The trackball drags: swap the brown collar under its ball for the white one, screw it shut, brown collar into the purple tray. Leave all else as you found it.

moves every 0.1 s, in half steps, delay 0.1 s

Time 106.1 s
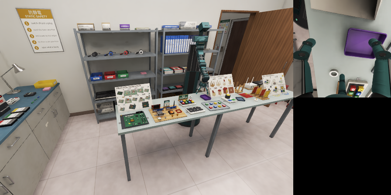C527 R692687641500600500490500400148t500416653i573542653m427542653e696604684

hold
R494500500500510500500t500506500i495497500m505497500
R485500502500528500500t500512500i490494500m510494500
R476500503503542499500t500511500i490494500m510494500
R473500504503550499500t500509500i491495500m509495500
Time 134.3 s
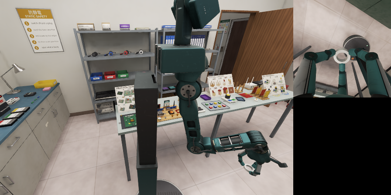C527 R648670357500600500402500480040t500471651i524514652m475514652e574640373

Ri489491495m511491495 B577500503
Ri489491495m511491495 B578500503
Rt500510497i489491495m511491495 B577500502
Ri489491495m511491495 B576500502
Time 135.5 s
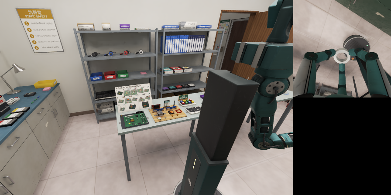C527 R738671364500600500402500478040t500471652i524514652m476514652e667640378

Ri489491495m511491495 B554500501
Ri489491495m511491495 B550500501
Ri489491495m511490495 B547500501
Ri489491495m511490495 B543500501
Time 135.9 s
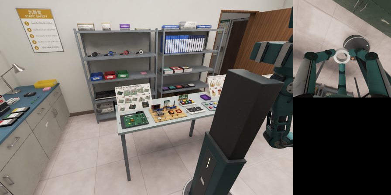C527 R765671366500600500403500478040t500471652i524514652m476514652e690640380

Ri489491495m511491495 B538500501
Ri489491495m511491495 B533500501
Ri489491495m511490495 B529500501
Ri489491495m511490495 B524500501
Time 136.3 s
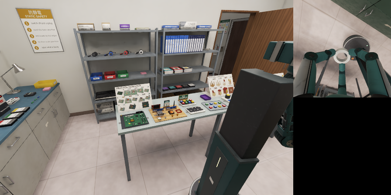C527 R782671368500600500403500477040t500471652i524514652m476514652e707640381

Ri489491495m511490495 B519500500
Ri489491495m511490495 B514500500
Ri489491495m511490495 B510500500
Ri489491495m511490495
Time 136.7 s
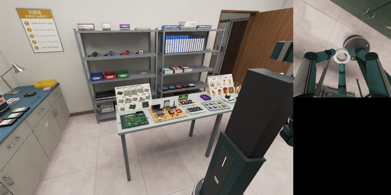C527 R790671369500600500403500477040t500471652i524514652m476514652e715640382

Ri489491495m511490495
Ri489491495m511490495
Ri489491495m511490495
Ri489491495m511490495
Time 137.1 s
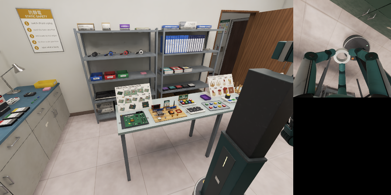C527 R791670369500600500403500477040t500471652i524514652m476514652e716640382

Ri489491495m511490495
Ri489491495m511490495
Ri489491495m511490495
Ri489491495m511490495
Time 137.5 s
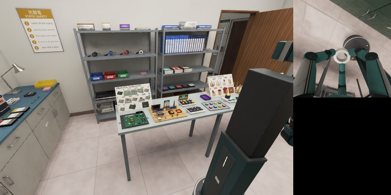C527 R791671369500600500403500477040t500471652i524514652m476514652e716640382

Ri489491495m511490495
Ri489491495m511490495
Ri489491495m511490495 B501500501
Ri489491495m511490495 B503500505
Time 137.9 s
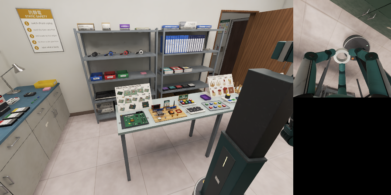C527 R791670369500600500403500477040t500471652i524514652m476514652e716640382

Ri489491495m511490495 B506500511
Ri489491495m511490495 B510500519
Ri489491495m511490495 B514500526
Ri489491495m511490495 B518501533
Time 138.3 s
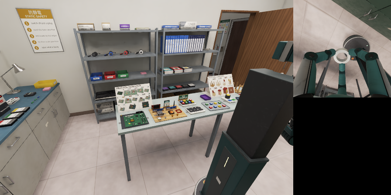C527 R793670372500600500403500474040t500471652i524514652m476514652e719640384

R503502502i489491495m511490495 B522501539
Ri489491495m511490495 B525501544
R501500503t500510496i489491495m511490495 B528501549
Ri489491495m511490495 B531502556
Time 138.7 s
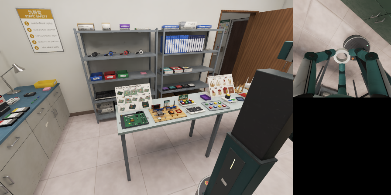C527 R803671386500600500407500464040t500471652i524514652m476514652e728640389

Ri489491495m511490495 B534502562
Ri489491495m511490495 B537502566
Ri489491495m511490495 B539503569
Ri489491495m511490495 B541503574
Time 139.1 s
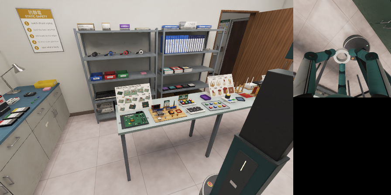C527 R814670407500600500413500450040t500471652i524514652m476514652e740640401

R500500503i489491495m511490495 B543503577
R500500503i489491495m511490495 B545503579
Ri489491495m511490495 B547504583
Ri489491495m511490495 B548504585
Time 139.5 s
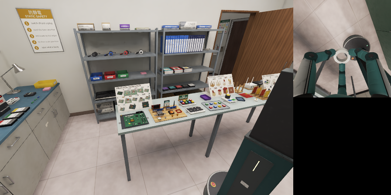C527 R823670440500600500426500432040t500471652i524514652m476514652e753640418

Ri489491495m511490495 B548504585
Ri489491495m511490495 B548504585
Ri489491495m511490495 B548504587
Ri489491495m511490495 B548504586
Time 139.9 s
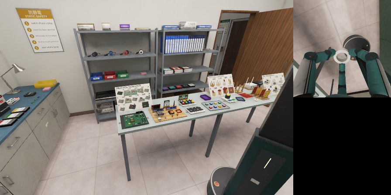C527 R825671484500600500448500414040t500471652i524514652m476514652e763640440

Ri489491495m511490495 B548504585
Ri489491495m511490495 B548504584
Ri489491495m511490495 B546504582
Ri489491495m511490495 B544504579
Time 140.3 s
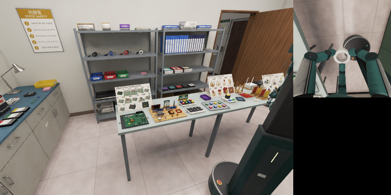C527 R815671523500600500472500404040t500471652i524514652m476514652e767640464

Ri489491495m511490495 B543504576
Ri489491495m511490495 B541504572
Ri489491495m511490495 B538504567
Ri489491495m511490495 B536503562
